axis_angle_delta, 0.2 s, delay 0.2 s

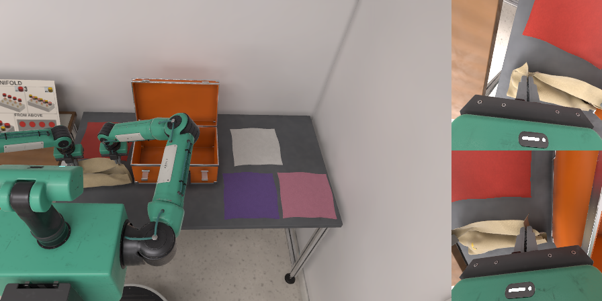R 616 9 90, 10 2 -99, 10 -99 -1, 2. L 599 198 75, 8 1 -100, 19 -98 0, 2. Base. Camera -331 -364 1329, 64 -8 -77, -3 -100 8

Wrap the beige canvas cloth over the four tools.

right position: -1.7 -0.6 1.3; rotation: 0.12 -0.98 0.17 8.1; gripper: 0.6
left position: -1.8 0.1 1.1; rotation: 0.20 -0.97 -0.12 8.2; gripper: 0.5
base: 0.0 0.0 0.0
